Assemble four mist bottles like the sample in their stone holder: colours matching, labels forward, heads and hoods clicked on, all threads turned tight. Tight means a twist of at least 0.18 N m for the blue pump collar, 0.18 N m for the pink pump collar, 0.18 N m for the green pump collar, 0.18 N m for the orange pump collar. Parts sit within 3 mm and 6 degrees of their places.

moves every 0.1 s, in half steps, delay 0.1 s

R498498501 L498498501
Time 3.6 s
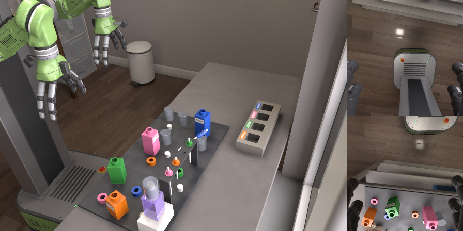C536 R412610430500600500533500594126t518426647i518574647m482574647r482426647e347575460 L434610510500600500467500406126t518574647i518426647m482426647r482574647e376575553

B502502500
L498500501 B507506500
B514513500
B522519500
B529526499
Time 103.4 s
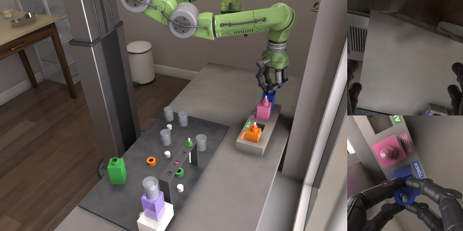C536 R580637477500600500445500584000t519492645i518509645m482506644r482493644e504575491 L557621575497599483598500483126t518574647i518426647m482426647r482574647e486582594

R497498499499618498500
R497498499499618498500
R498498501499620498500
R497498499502620499500
R497498499502620499500
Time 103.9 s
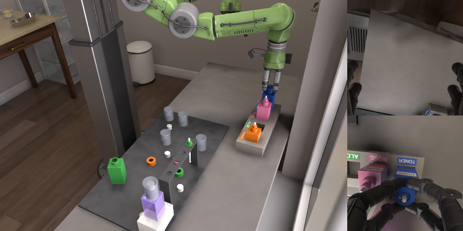C536 R581637477500600499547501588000t519492645i518509645m482506644r482493645e504576491 L557621575497599483598500483126t518574647i518426647m482426647r482574647e486582594

R497498499500618500500
R498498501499618498500
R496498502499620498500
R496500500500620500500t499508497i500488495m500489495r500512495
R496500500500620500500t499501499i500495498m500497498r500504498
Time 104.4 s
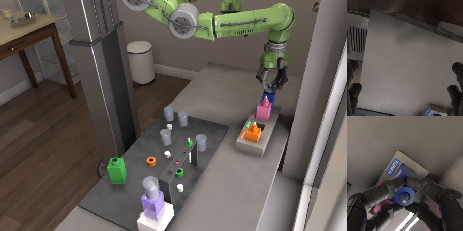C536 R581637477500600500600500502000t519492645i518509645m482506644r482493645e504576491 L557622575497599483598500483126t518574647i518426647m482426647r482574647e486582594

R497498499500598500500t499493501i500505501m500508501r500493501
R497498499499552498500t499490501i500509501m500512502r500489501
R497498499499492498500t499491501i500510501m500512502r500489501
R496498500500432500500t500493501i500507501m500507501r500491501
R498498501500394500500t500498501i500502501r500497501
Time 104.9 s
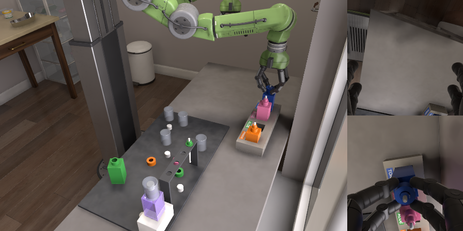C536 R581638477500600500583500445017t518483646i518516646m482516646r482484646e504576491 L557622575497599483598500483126t518574647i518426647m482426647r482574647e486582594

R498498501500378500500t500501500
R496498500500374500500m500499500r500502500
R497498499501374502500
R497500499501376502500r500501500
R498498501500376500500
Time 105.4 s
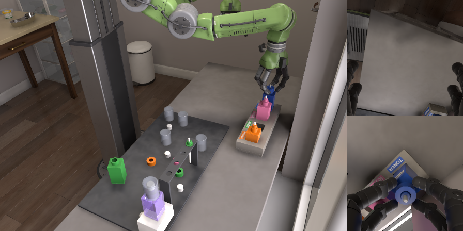C536 R580638477500600500590500544020t518482646i518518647m482518646r482482647e504576491 L557622575497599483598500483126t518574647i518426647m482426647r482574647e486582594

R496498502500374500500
R496498500500374500500
R497498499500376500500e502500499
R497498499500376500500
R498496501500374500500
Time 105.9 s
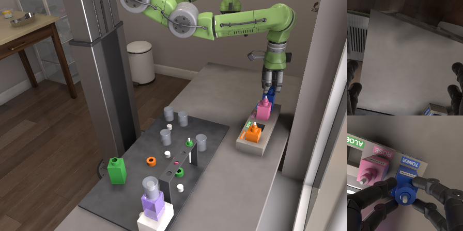C536 R580638477500600500500500600020t518482646i518518647m482518646r482482647e504575491 L557621575497599483598500483126t518574647i518426647m482426647r482574647e486582594

R498498501500374500500
R496500500500374500500
R496498500500376500500
R497498499500376500500
R498498501500376500500
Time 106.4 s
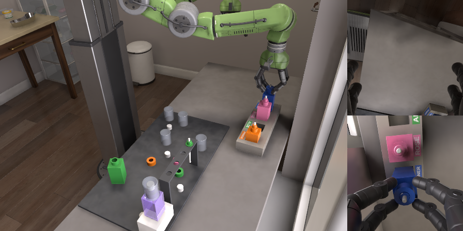C536 R580638477500600500410500544020t518482646i518518647m482518646r482482647e504575491 L557622575497599483598500483126t518574647i518426647m482426647r482574647e486582594

R497498499500374500500
R497498499500374500500
R497498499500376500500t500505500i500495500m500496500r500505500
R498498501500376500500
R498498501500398500500t500505500i500495500m500496500r500505500
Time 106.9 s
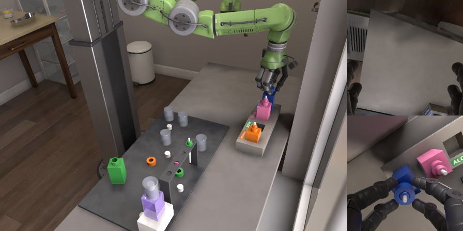C536 R580638477500600500421500439018t518483646i518517647m482517646r482483647e505573491 L557622575497599483598500483126t518574647i518426647m482426647r482574647e486582594

R497498499500444500500t500505500i500494500m500496500r500505500
R496500500500482500500m500496500r500504500
Rt500501499i500497498m500497499r500503498e497518499
Rt500505497i500491495m500491496r500510495
Rt500510495i500485492m500485493r500516492
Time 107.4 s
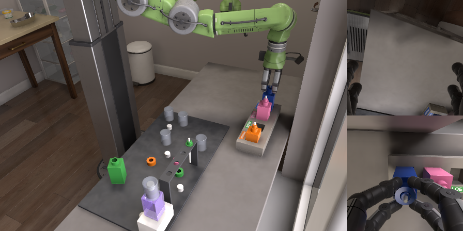C536 R580638477500600500458500409006t518489647i518511647m482513647r482488647e504573491 L557621575497599483598500483126t518574647i518426647m482426647r482574647e486582594

Rt500511495i500484492m500484492r500517492
R497496499500522500500t500506498i500490496m500490496r500511496
R497496499499568498500
R498496501499608498500t500505498i500490496m500491496r500512495
R496498502500624500500t500507497i500488495m500488495r500513494
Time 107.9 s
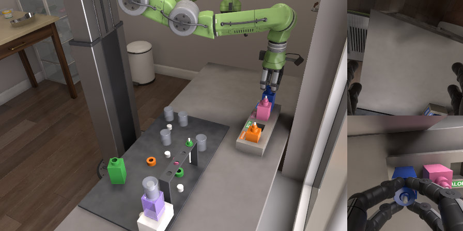C536 R581638477500600500440500420000t519492645i518508645m482509645r482490645e504574491 L557622575497599483598500483126t518574647i518426647m482426647r482574647e486582594

R497498499500624500500t500508496i500487494m500487494r500515493
R497500499499624498500i500486494m500486494r500516493
R497498499499626498500
R498498501499626498500r500515493
R497498499500624500500
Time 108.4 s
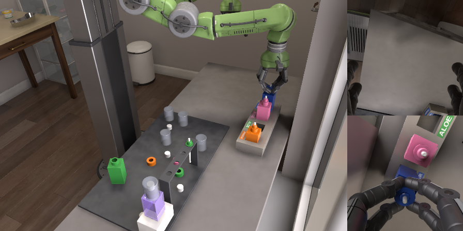C536 R580638477500600500402500518000t519494644i518506645m482508645r482491645e504575491 L557622575497599483598500483126t518574647i518426647m482426647r482574647e486582594

R498498501500624500500
R497498499500626500500
R496498500500626500500
R496498500499624498500
R498498501499624498500
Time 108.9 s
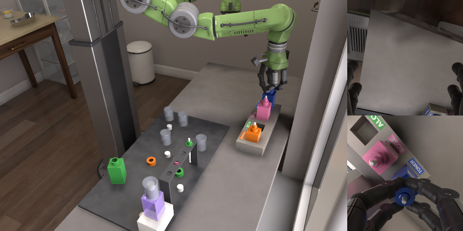C536 R580638477500600500473500596000t519494644i518506645m482508645r482491645e504576491 L557622575497599483598500483126t518574647i518426647m482426647r482574647e486582594

R498498501500626500500
R497498499502626499500
R497498499500624500500
R496498500500624500500
R496498502499626498500
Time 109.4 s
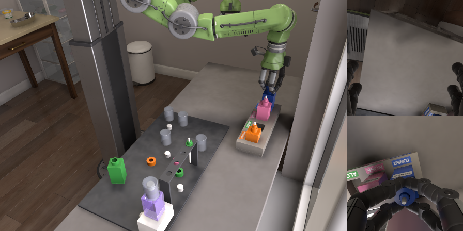C536 R581638477500600500574500567000t519494644i518506645m482508645r482491645e504576491 L557622575497599483598500483126t518574647i518426647m482426647r482574647e486582594

R497498499499626498500
R497498499500624500500t499506497i500489494m500489494r500514493
R497498499500624500500t499500499i500497498m500496498r500506497
R497498499499602498500t499492501i500508501m500506501r500495500
R497498499499556498500t499489502i500511502m500510502r500491501
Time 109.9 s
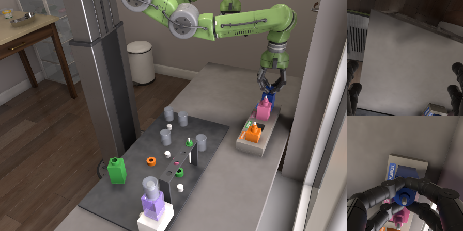C536 R580638477499600500593501463000t519493644i518506645m482508645r482491645e505576491 L557621575497599483598500483126t518574647i518426647m482426647r482574647e486582594

R496498500500494500500t499490502i500512502m500510502r500491501
R496498502500434500500t500492502r500492502
R498498501500394500500t500495501i500503500m500502500r500495501
R498498501500378500500t500499500r500498500
R497498499500374500500t500502500i500499500r500501500
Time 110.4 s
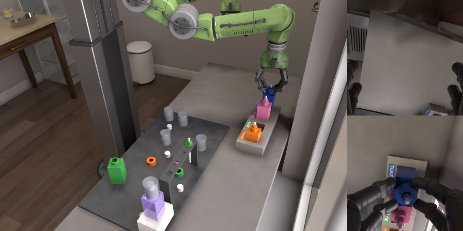C536 R580638477500600500598500479023t519480647i518519646m482519647r482480647e504576491 L557621575497599483598500483126t518574647i518426647m482426647r482574647e486582594

R496500500501374502500
R497498499501376502500t500502500r500502500
R497498499500376500500
R498498501500374500500
R496500502500374500500
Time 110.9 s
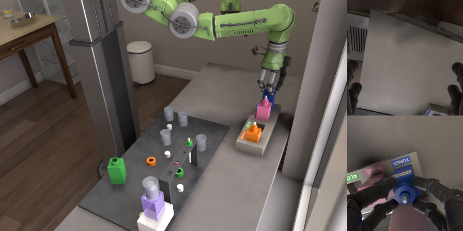C536 R581638477500600500562500579020t518482647i518518646m482518646r482481647e504576491 L557622575497599483598500483126t518574647i518426647m482426647r482574647e486582594

R498496501500376500500
R496498500500376500500
R497498499500374500500e502498499
R497500499498374501500
R499498498498376501500
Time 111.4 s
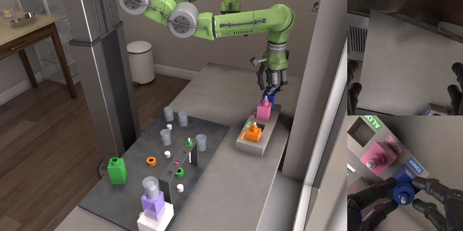C536 R580638477500600500456500590020t518482647i518518646m482518646r482482647e504575491 L557621575497599483598500483126t518574647i518426647m482426647r482574647e486583594

R498496501500376500500
R496498500500376500500
R496498500500374500500
R496500500500374500500e502498499
R498498501500376500500
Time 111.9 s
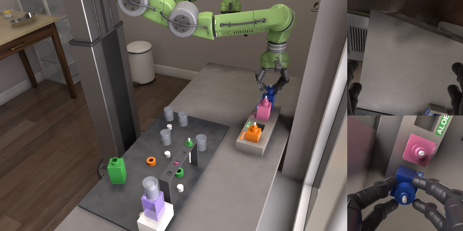C536 R580638477500600500400500500020t518482647i518518646m482518646r482482647e504574491 L557621575497599483598500483126t518574647i518426647m482426647r482574647e486583594

R497498499500376500500
R497498499500374500500
R497498499500374500500t500506500i500495500m500496500r500505500
R498498501500376500500e504496500 Le502498499
R498496501500398500500t500506500i500495500m500496500r500505500
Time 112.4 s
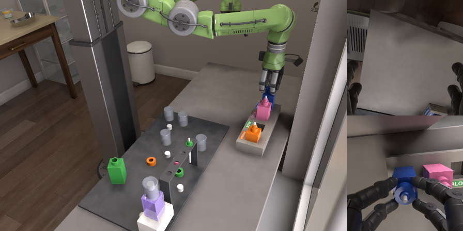C536 R580638477500600500456500410018t518483647i518517647m482518646r482482647e504573491 L557622575497599483598500483126t518574647i518426647m482426647r482574647e486583594

R496498500500444500500t500504500i500495500m500496500r500506500
Rm500496500
Rm500496500
Rt500505498i500494497m500495498r500506497
R498500501500522500500t500509496i500488495m500489495r500512494
